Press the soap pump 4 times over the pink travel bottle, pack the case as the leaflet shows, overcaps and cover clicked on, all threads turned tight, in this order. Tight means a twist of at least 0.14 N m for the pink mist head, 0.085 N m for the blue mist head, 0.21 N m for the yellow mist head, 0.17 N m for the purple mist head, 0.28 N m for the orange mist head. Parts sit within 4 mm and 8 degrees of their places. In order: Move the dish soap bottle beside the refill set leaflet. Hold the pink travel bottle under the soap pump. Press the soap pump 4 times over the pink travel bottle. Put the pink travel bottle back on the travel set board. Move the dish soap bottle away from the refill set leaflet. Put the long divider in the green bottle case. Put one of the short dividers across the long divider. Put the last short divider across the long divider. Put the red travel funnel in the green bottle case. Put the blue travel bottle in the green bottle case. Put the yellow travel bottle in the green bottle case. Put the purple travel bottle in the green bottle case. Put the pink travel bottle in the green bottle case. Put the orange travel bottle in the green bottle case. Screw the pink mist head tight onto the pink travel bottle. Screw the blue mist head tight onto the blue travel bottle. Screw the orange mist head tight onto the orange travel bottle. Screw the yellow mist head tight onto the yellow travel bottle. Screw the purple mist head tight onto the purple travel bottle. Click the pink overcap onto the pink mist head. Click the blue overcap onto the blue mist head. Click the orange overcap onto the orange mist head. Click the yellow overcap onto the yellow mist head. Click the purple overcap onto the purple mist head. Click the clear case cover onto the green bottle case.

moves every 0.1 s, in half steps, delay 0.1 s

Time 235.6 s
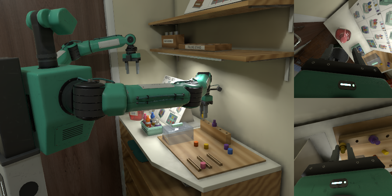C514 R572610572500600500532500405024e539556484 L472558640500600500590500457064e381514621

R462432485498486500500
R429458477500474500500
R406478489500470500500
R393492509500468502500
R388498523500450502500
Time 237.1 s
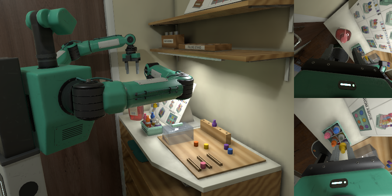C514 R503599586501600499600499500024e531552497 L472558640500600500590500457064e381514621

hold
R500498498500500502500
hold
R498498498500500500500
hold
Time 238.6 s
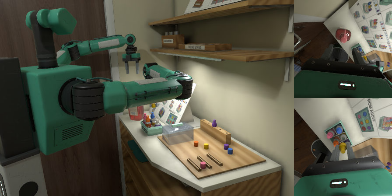C514 R502599586500600499600500501024e531553497 L472558640500600500590500457064e381514621

hold
R501512492
R504528491
R503542492502500500500
R501550494
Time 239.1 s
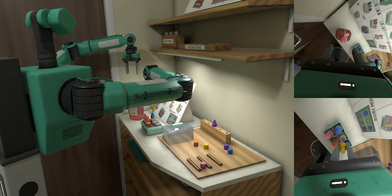C514 R503605585500600500600500501024e532556496 L472558640500600500590500457064e381514621

R501544496
R500532498
R500522498
R498520498
hold
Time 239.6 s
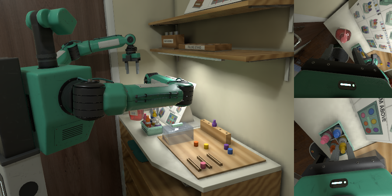C514 R503614585500600500600500501024e532560496 L472558640500600500590500457064e381514621

hold
hold
R501498496
hold
hold
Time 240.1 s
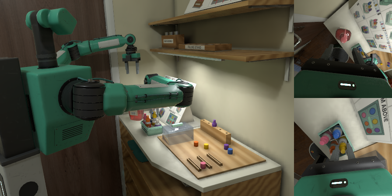C514 R503615585500600500600500501024e532561495 L472558640500600500590500457064e381514621

hold
hold
R498500498
R498504498
R498510498
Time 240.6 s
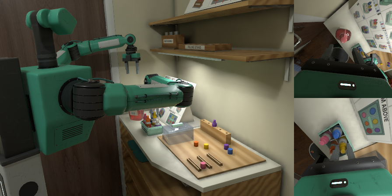C514 R503615585500600500600500501024e532561495 L472558640500600500590500457064e381514621

R500514498
R501516496
R501510496
hold
R498502498
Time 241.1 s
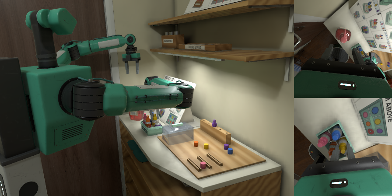C514 R503618585500600500600500501024e531562495 L472558640500600500590500457064e381514621

hold
R498504498500508500500
R501508496500548500500
R501512496500590498500
R501512496500610498500e494528501
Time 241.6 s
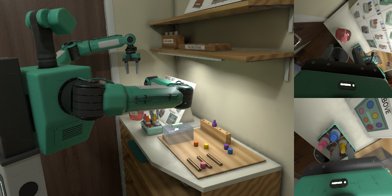C514 R503618585500600500594500466024e531563495 L472558640500600500590500457064e381514621

R501512496500612498500e494528501
R501512496500614500500
R503512496500614500500
R501512496500614498500
R501512494500614498500
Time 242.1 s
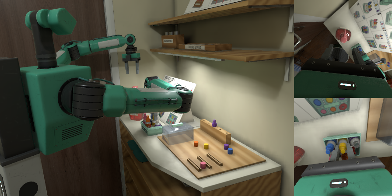C514 R503618585500600501515501401024e530568495 L472558640500600500590500457064e381514621

R503512494498614498500
R503512494498614500500
R501512494498614498500
R501512494498614498500e489528502
R501512494498614498500
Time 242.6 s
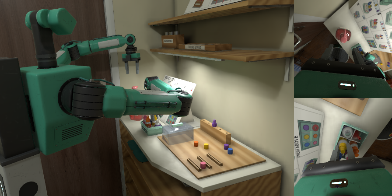C514 R503618585500600501420501439024e529572495 L472558640500600500590500457064e381514621

R501512494500614500500
R499512494500614500500
R499512494498614500500
R499512494498612500500
R499512494498614500500e485532503
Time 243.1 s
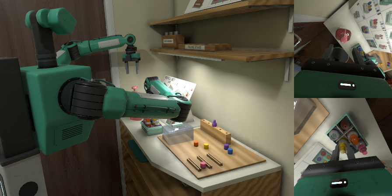C514 R503618585500600501409500541024e528577495 L472558640500600500590500457064e381514621

R499512496498614500500e483534505
R499512496498614500500e491516504
R499512496500614500500e498504502
R499512496500614500500
R499512496500614500500e496508501
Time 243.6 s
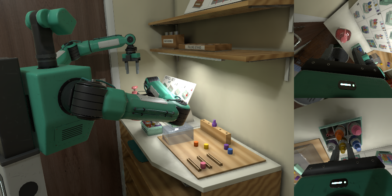C514 R503619585501600501493499600024e526581495 L472558640500600500590500457064e381514621

R497512495500612500500e498504502
R499512496500614500500
R498512498500606500510
R498506498498566500508
R498490500500516500500
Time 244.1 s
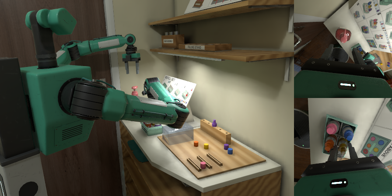C514 R503620585501600500575500566034e524584496 L472559640500600500590500457064e381514621

R498472500500460500500
R498466498500418502500e517450505
R499476496500400502500e520446504
R501492496500398502500e514462501
R500500498500398502500e506480501
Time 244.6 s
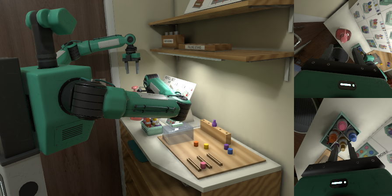C514 R503615585500600500515500599032e528574496 L472558640500600500590500457064e381514621

R500498498500398500500
R498498498500398500500
R500496498500398502500
R501498496500398502500
R500498498500396500500
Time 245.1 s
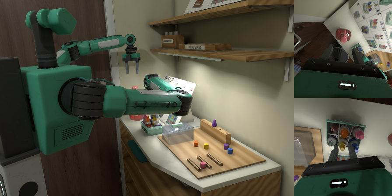C514 R503615585500600500426500567032e530569496 L472558640500600500590500457064e381514621

R498498498500396500500
R498498498500398502500
R501498496500398502500
R501498496500398502500
R500498498500398502500
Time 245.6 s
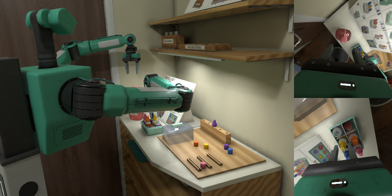C514 R503615585500600500403500475032e531565496 L472558640500600500590500457064e381514621

R500498498500398500500
R498498498500398500500
R499498496500404502468
R500498498500440502500
R500498498500480500500
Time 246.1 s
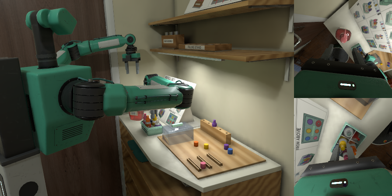C514 R503615585500600500454500411015e531562496 L472558640500600500590500457064e381514621

hold
R501500496
R501510496
R501520494
R501530492
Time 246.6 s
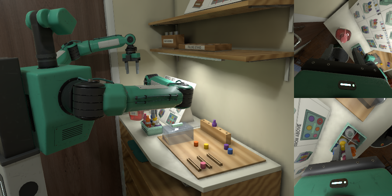C514 R503615585501600500455501411014e531562495 L472558640500600500590500457064e381514621

R501536492
R503538492
hold
hold
R501538492
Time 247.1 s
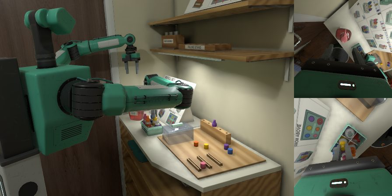C514 R503615585500600501455501411014e532563495 L472558640500600500590500457064e381514621

R501540492
R501546492
R499552492498508502500
R500552490498544502500
R502552490496582501500
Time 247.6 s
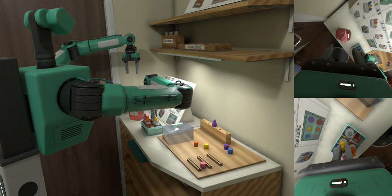C514 R503615585501600502443502418014e532563495 L472558639500600500590500457064e381514621

R502552490496600501500
R500552490496604501500
R500552490496604501500e491548496
R500552490498604502500e490548498
R500552490498606502500
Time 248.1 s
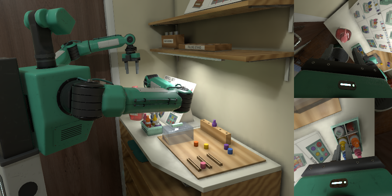C514 R503615585501600502400501500014e531568495 L472558640500600500590500457064e381514621

R499552492496604501500
R499552492496604501500
R500552490496606501500
R498552489498606502500
R497552491498604502500
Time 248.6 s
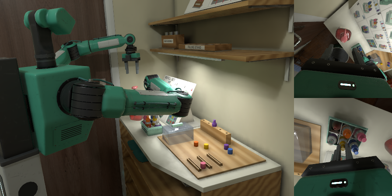C514 R503615585501600502445498583014e530572495 L472558639500600500590500457064e381514621

R499552492496604501500
R499550492496604501500
R497550493496606501500
R499550494498602502500
R499550494498576502500
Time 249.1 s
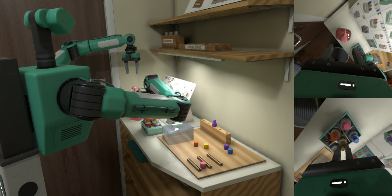C514 R503616584501600501537498593014e528577495 L472558639500600500590500457064e381514621

R501550494498552500500
R501550494498540500500
R502502500500490500500
hold
hold
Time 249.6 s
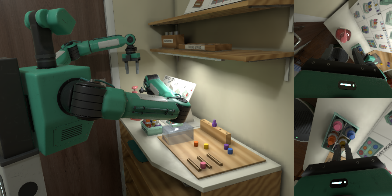C514 R503615585500600501550499587014e527577495 L472559640500600500590500457064e381514621

R497502493500500500500
hold
hold
hold
R498500498500500500511
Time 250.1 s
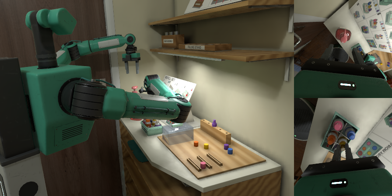C514 R503615585500600502550498587014e528577495 L472558640500600500590500457064e381514621

R498496500
R500480498
R505464495500496500515
R529462483500478500500
R558470470500458502500e534458468
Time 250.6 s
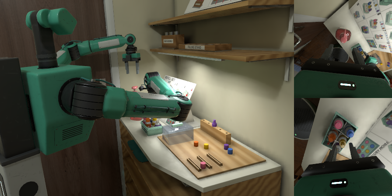C514 R506610584501600501543498590040e529574494 L472558640500600500590500457064e381514621

R585482456500438502500e544456449
R601492447500426500500e541470440
R606496444500424500500
R605496446500424502500
R605496448500428502500
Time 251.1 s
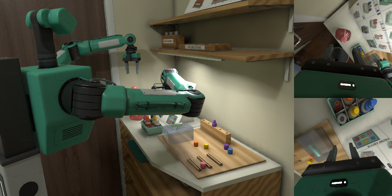C514 R533607571499600501478499598040e540565477 L472558640500600500590500457064e381514621

R603496447500430500500
R599496449500424498500
R596496450500420500500
R596496450500418500500
R598496451500418500500
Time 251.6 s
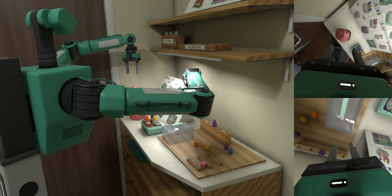C514 R561607557499600500419499558040e545561465 L472558640500600500590500457064e381514621

R592496454500426500500
R578498459500438498500
R554498471500456498500
R534496482500472500500
R516496491500486500500
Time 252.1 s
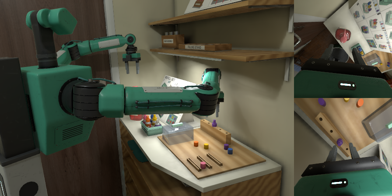C514 R580606548499600500401499511040e547558460 L472558640500600500590500457064e381514621

R505498497
hold
hold
hold
hold
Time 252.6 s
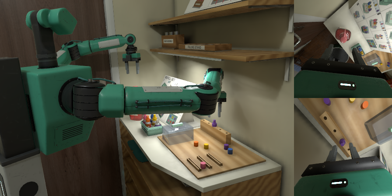C514 R581606548499600500400499509040e547558460 L472558640500600500590500457064e381514621

hold
hold
hold
R496498499
hold
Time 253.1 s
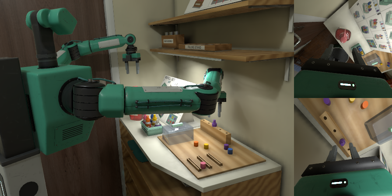C514 R580606548499600500400499509040e547558460 L472558640500600500590500457064e381514621

R496498499
hold
hold
R502516500502498498500
R504532501
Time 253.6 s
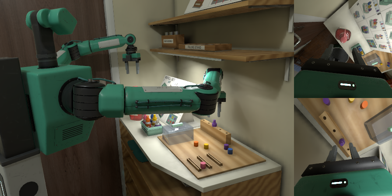C514 R580608548500600500400500508040e547559460 L472558640500600500590500457064e381514621

R502542500
R500544500
R498536500
R498524500
R498510498
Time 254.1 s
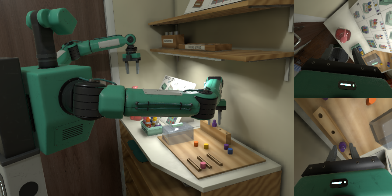C514 R581618549500600500400500508040e546563461 L472558640500600500590500457064e381514621

hold
R498498498
R498498498500500500460
hold
hold
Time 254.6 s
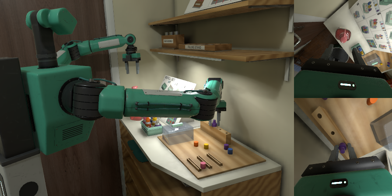C514 R581619548500600500400500508024e546563461 L472558640500600500590500457064e381514621

hold
hold
R498498500
hold
hold
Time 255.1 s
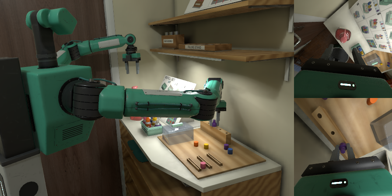C514 R581619549500600500400500508024e546563461 L472558640500600500590500457064e381514621

hold
R498478498
R498454498
R498424500
R492408501500496500500
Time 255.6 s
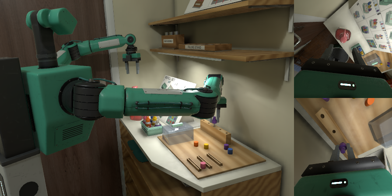C514 R581610548500600501400500508024e546559461 L472558640500600500590500457064e381514621

R472422507500472500500
R452452516500444500500
R439476522498426500500
R433490524498416500500
R429498524500414502500
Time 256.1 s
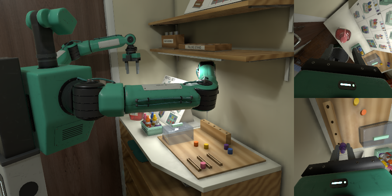C514 R568597553501600500410501456024e547554462 L472558640500600500590500457064e381514621

R429498524500414502500
R429498524500414502500
R429496524500412502500
R429496522500412502500
R429496524500414502500
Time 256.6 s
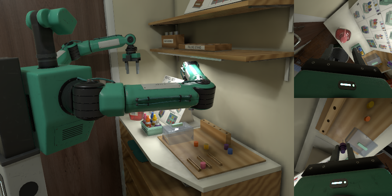C514 R549597560500600500473500404024e546554467 L472558640500600500590500457064e381514621

R429498524500414502500
R429498524500412500500
R429496524500412500500
R431496524500414502500
R431496524500414502500
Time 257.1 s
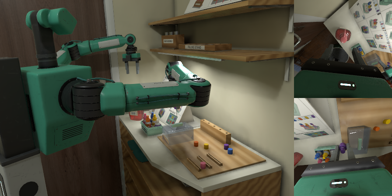C514 R530597567500600500554500416024e543554475 L472558640500600500590500457064e381514621

R431496522500414500500
R429496522500412500500
R431496524500414502500
R437498521500422502500
R448500517500434500500
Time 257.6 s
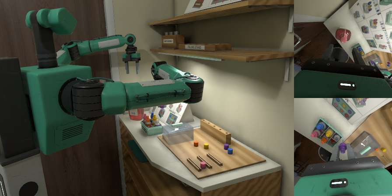C514 R511596574500600499598500481024e538553485 L472558640500600500590500457064e381514621

R466508510500456500500
R481514503500478500500
R492512499
hold
hold
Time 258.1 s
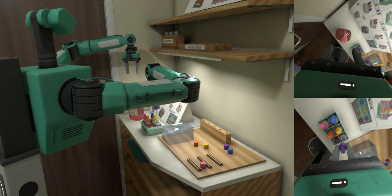C514 R506599575501600499600499502024e537554488 L472558640500600500590500457064e381514621

hold
hold
hold
hold
hold
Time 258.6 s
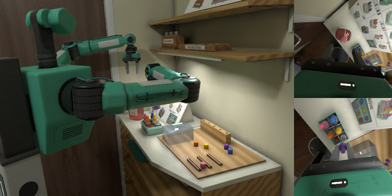C514 R506599575501600499600499502024e537554488 L472558640500600500590500457064e381514621

R500498498
R503498496
R503498496500498500500
hold
hold
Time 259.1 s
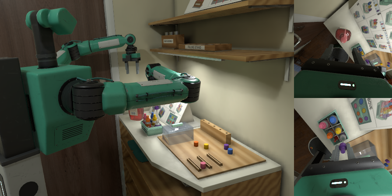C514 R506599575501600499600499503024e537554488 L472558640500600500590500457064e381514621

R499512494502500500500
R502528490
R501542492
R499548496500500502500
R498542498
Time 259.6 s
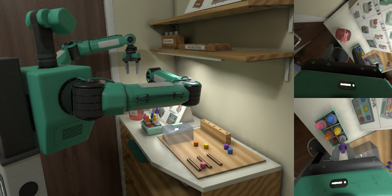C514 R507608574500600500600500503024e537558486 L472558640500600500590500457064e381514621

R498532498
R498524498
R500518498
R500510498
hold
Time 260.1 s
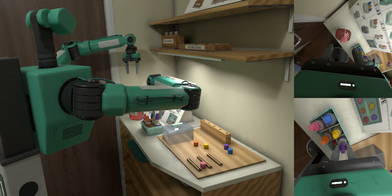C514 R507614574500600500600500503024e537562486 L472558640500600500590500457064e381514621

hold
hold
hold
hold
hold
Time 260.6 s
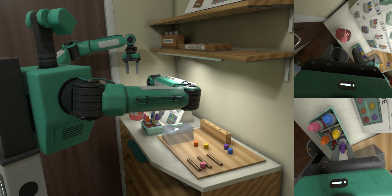C514 R507614574500600500600500503024e537562486 L472558640500600500590500457064e381514621

R498500498
hold
R498506498
R498512498
R498516498
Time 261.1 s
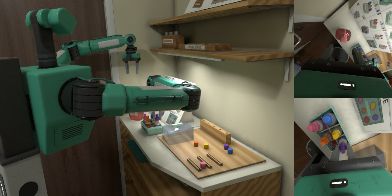C514 R506616574500600500600500503024e537562486 L472558640500600500590500457064e381514621

R500516498
R500510498
hold
hold
hold
